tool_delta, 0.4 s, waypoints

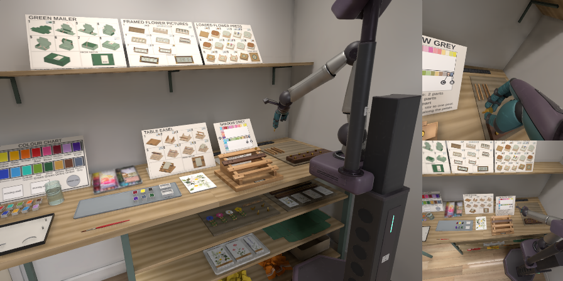R 374 317 1374, -12 97 22, 26 -18 95, 6, tips 15 32 124, 24 53 125, 7 54 125, -10 43 56, -22 42 51. Base. Camera 580, -1 27 96, 100 4 0

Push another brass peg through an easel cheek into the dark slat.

R546377571493503510494t499509498i499497499m499494497r500500500l501500500 B500500500
